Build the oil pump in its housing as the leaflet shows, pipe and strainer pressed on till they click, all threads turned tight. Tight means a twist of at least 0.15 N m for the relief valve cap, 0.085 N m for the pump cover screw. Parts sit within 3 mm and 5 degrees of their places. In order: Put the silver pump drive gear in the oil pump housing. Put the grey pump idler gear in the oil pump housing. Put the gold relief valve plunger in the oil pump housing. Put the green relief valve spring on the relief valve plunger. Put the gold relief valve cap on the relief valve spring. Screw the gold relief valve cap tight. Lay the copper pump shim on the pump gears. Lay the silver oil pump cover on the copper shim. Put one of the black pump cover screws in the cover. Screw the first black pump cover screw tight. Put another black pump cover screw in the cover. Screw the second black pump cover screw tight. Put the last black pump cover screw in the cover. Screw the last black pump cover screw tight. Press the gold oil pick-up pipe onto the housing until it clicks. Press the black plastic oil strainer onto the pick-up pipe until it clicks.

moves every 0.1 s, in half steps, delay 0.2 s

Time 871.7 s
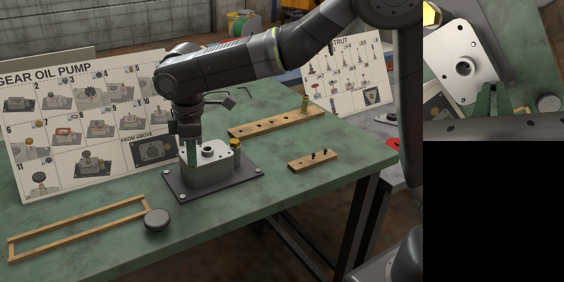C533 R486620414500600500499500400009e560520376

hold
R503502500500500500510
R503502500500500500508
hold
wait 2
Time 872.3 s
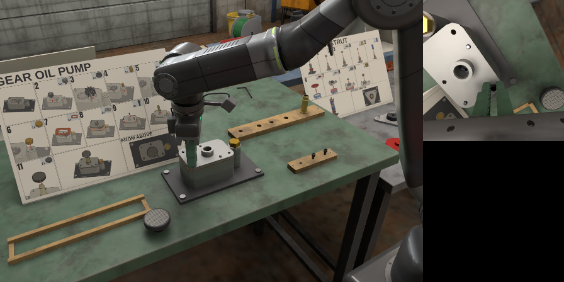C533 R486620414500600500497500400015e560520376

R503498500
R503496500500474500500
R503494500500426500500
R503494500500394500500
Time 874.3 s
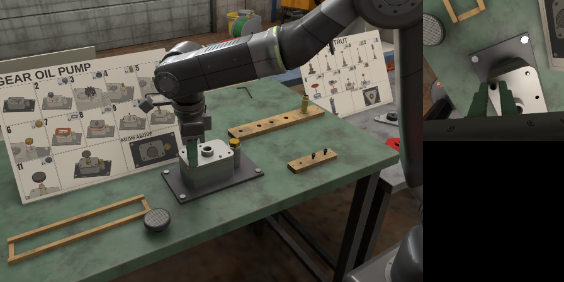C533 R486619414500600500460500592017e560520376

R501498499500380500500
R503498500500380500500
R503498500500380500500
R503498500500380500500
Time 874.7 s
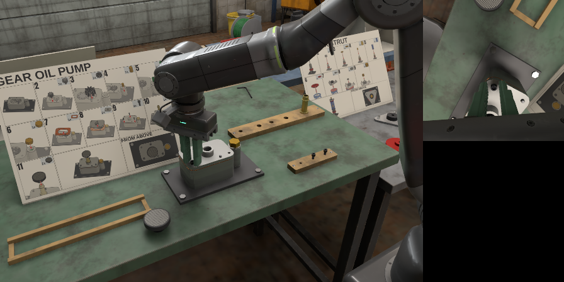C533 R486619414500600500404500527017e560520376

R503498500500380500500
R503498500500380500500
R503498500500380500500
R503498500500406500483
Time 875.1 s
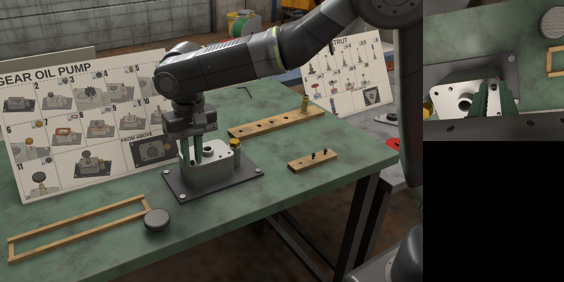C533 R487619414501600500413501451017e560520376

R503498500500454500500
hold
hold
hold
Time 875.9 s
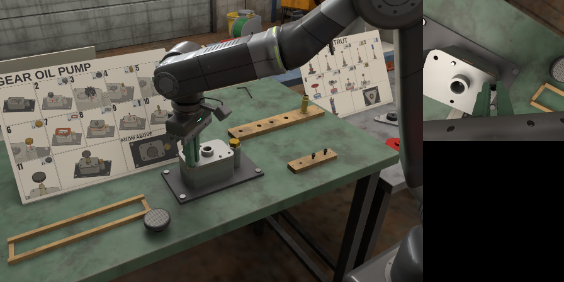C533 R486619414501600500444501417009e560520376

R503500500501618501500
R503500500501620501500
R503500500500620500500
R504500501500620500500
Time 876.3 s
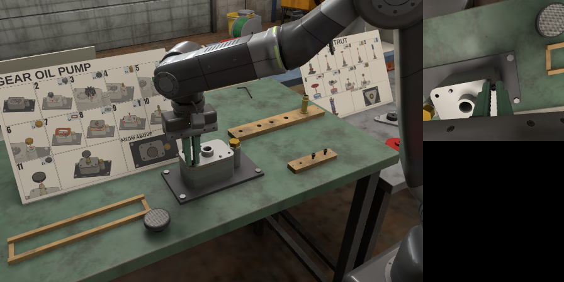C533 R486619414500600500401500486008e561520376

R504500501500620500500
R504500501500620500500
R504500501500620500500
R504500501500618500500
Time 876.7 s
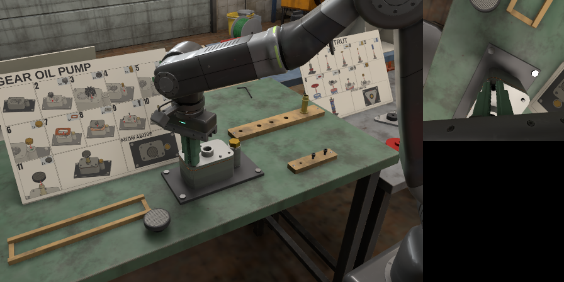C533 R486619414500600500427500569008e561520376

R504500501500620500500
R506500500501620499500
R506500500499620499500
R506500500500620500500
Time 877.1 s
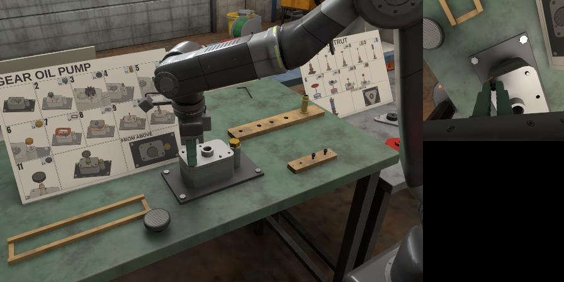C533 R486619414500600500508500600008e561520376

R506500500500620500500
R504500499500620500500
R504500499499620499500
R504500499499620499500
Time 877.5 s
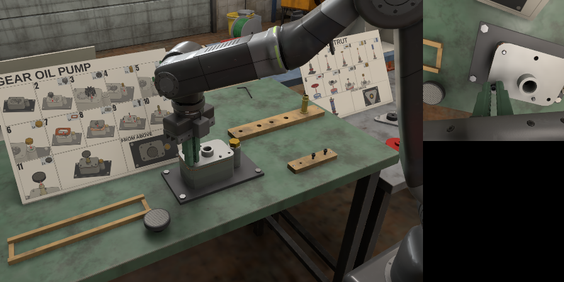C533 R486619414500600500582500557008e561520376

R504500499500620500500
R504500499500618500500
R504500499500618500500
R504500499500620500500
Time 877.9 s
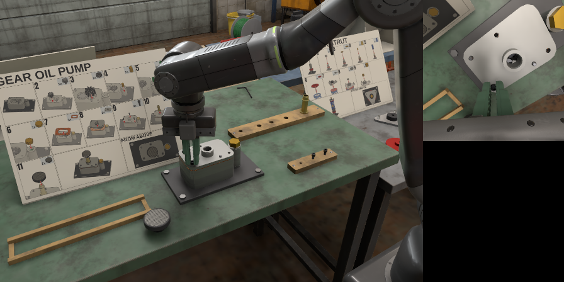C533 R486619415500600500596500472008e560520376

R503500500500620500500
R503500500500620500500
R503500500500620500500
R503500500500594500500
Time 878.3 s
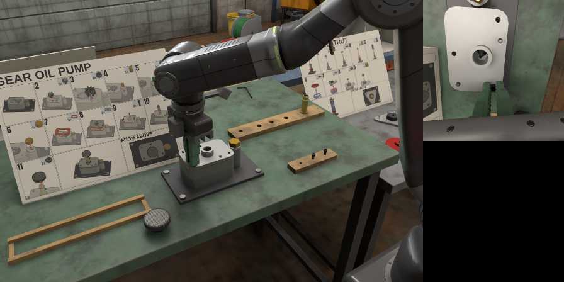C533 R486619414500600500538500408008e560520376

R503500500500546500500
hold
hold
R503500500500500500510
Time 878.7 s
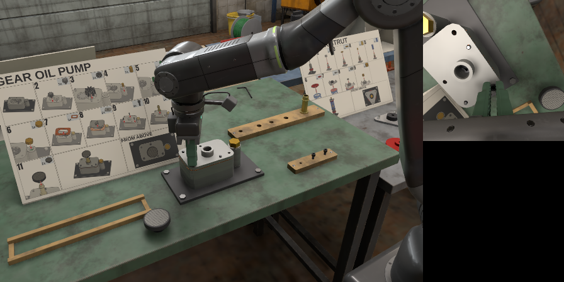C533 R486619414500600500497500400008e560520376

R503500500500500500509
hold
hold
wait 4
R501498499500492500500
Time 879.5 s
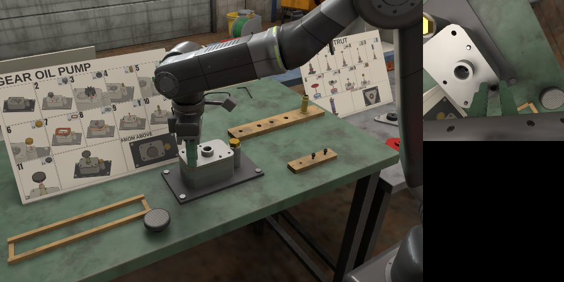C533 R487620414500600500497500400017e560520376

R501498499500450500500
R503498500500406500500
R503498500500386500500
R503498500500382500500
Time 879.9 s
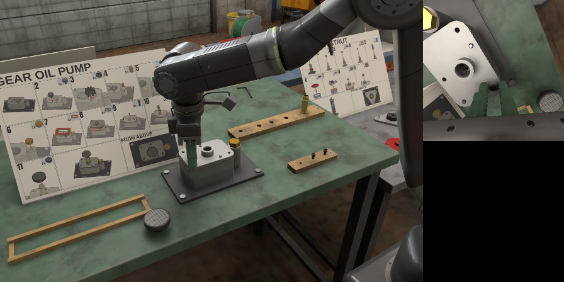C533 R486620414501600500522500402017e560520376

R503498500500380500500
R503498500499380501500
R503498500499380501500
R503498500500380500500
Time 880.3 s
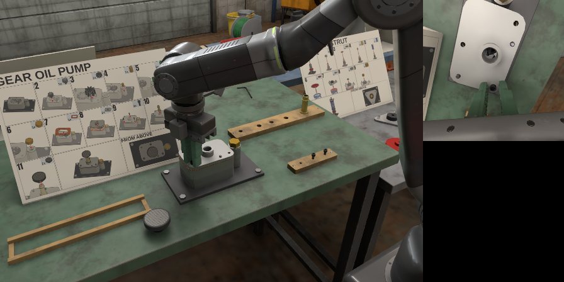C533 R487620414501600500589500455017e560520376

R503498500500380500500
R501498499500380500500
R503498500500380500500
R503498500500380500500
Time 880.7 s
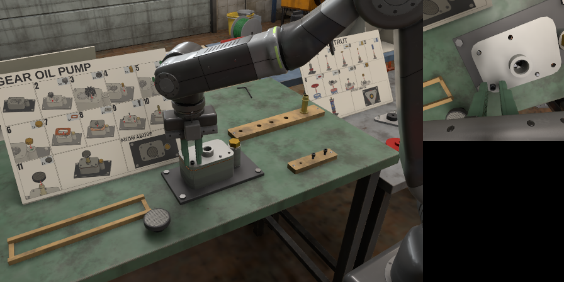C533 R487620414500600500591500541017e560520376

R503498500500380500500
R501498501500380500500
R503498500500380500500
R503500500500380500500
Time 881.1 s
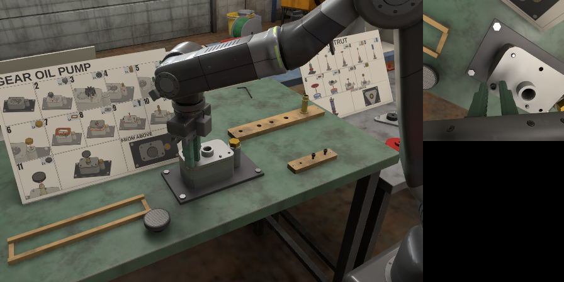C533 R487620414500600500525500597017e560520376

R501498499500380500500
R503498500500380500500
R503498500500380500500
R503498500500382500500
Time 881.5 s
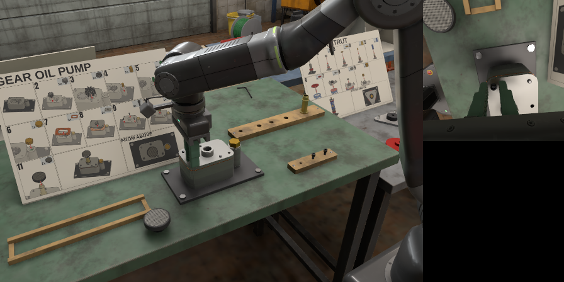C533 R486620414500600500441500580017e560520376

R503498500500382500500
R503498500500380500500
R503498500500380500500
R501500499500380500500
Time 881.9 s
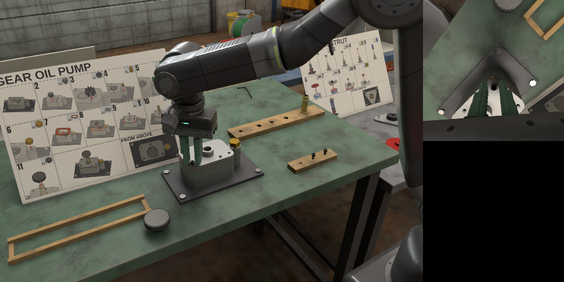C533 R487620414500600500400500505017e560520376

R503500500500380500500
R503498500500388500483
R503496500499430501500
R503498500499474501500
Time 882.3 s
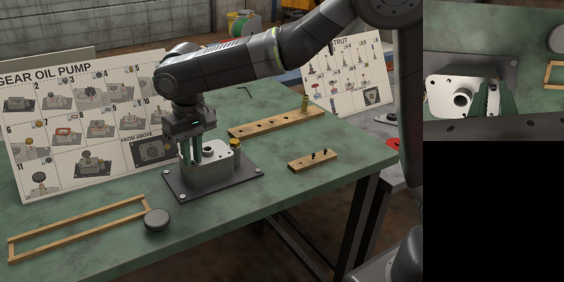C533 R487620414501600500433501426017e560520376

hold
hold
hold
R503498500500508500500
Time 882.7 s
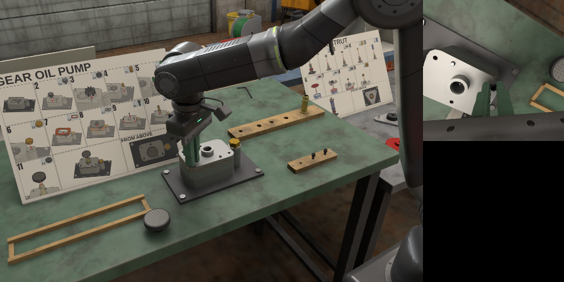C533 R486620414500600500450500413009e560520376

R503500500500550500500
R503500500500594500500
R503500500501616499500
R503500500501620499500
